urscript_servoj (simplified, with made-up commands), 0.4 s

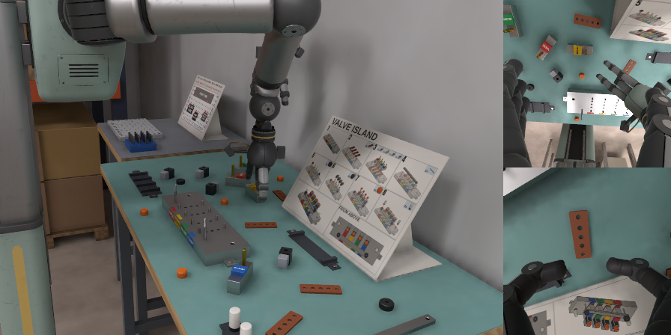R joints 98 32 -125 110 -58 -4 96, 462 -170 86, 0 1 -100, 35 94 1, 39, tips 0 -30 129, 23 103 129, 0 27 131, -23 103 129. L joints 123 0 -122 82 -63 37 -98, 562 -23 318, -1 1 -100, 0 -100 -1, 126, tips 0 76 145, 23 -74 147, 0 -74 147, -23 -74 147. Torso joints 870. Base. Camera -53 -1148 534, 42 85 -32, 90 -43 4
right: servoj([1.7071, 0.5518, -2.1823, 1.9275, -1.0170, -0.0736, 1.6754])
right: rq_move(176)
right: set_thumb([0.000, -0.030, 0.129])
right: set_index([0.023, 0.103, 0.129])
right: set_middle([0.000, 0.027, 0.131])
right: set_ring([-0.023, 0.103, 0.129])
left: servoj([2.1501, -0.0063, -2.1265, 1.4330, -1.0973, 0.6456, -1.7118])
left: rq_move(0)
left: set_thumb([0.000, 0.076, 0.145])
left: set_index([0.023, -0.074, 0.147])
left: set_middle([0.000, -0.074, 0.147])
left: set_ring([-0.023, -0.074, 0.147])
set_torso([0.870])
set_base([0.000, 0.000, 0.0000])

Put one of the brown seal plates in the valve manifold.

right: servoj([1.7079, 0.5497, -2.1813, 1.9316, -1.0191, -0.0764, 1.6807])
right: set_thumb([0.000, -0.029, 0.129])
right: set_index([0.023, 0.102, 0.129])
right: set_middle([0.000, 0.028, 0.131])
right: set_ring([-0.023, 0.102, 0.129])
left: servoj([2.1524, 0.0008, -2.1234, 1.4426, -1.0970, 0.6410, -1.7087])
set_base([0.013, -0.008, -0.0106])
